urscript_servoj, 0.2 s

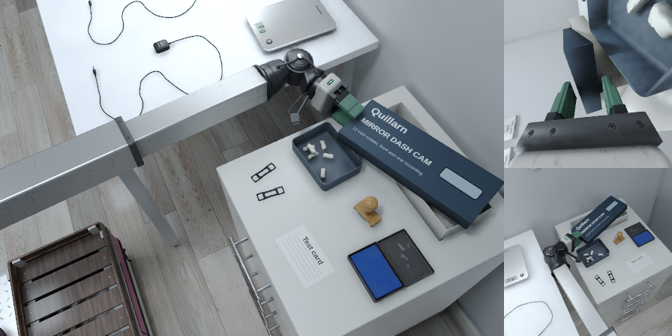R joints -6 85 328 311 -77 -75 1, 1170 -53 78, 33 -91 -24, -8 23 -97, 45. Camera 762 -561 924, 14 50 -86, 90 -42 -10
servoj([-0.0972, 1.4883, 0.328, 0.311, -1.3421, -1.3079, 0.0246])
rq_move(133)

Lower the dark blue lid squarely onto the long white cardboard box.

servoj([-0.0936, 1.4877, 0.328, 0.312, -1.3418, -1.3046, 0.0247])
